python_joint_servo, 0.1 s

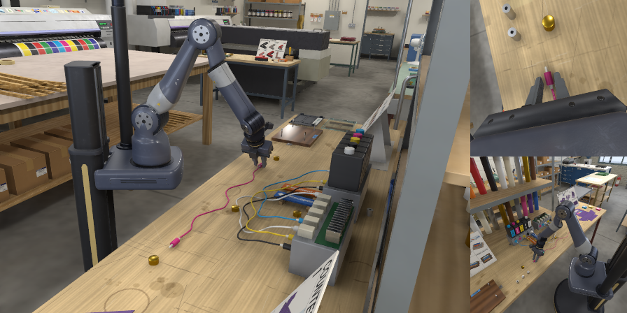R joints 15 39 105 49 40 -115, 480 -1 19, 24 44 -87, 87 -50 -1, 24. Torso joints 523. Base. Camera 249 -1365 585, 9 93 -37, 100 -8 4
arm.servo_j([0.264, 0.673, 1.836, 0.861, 0.692, -2.010])
arm.gripper.move(0.024)
torso.move(0.523)
base.move(0.000, 0.000, 0.000)

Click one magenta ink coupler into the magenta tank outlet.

arm.gripper.move(0.000)
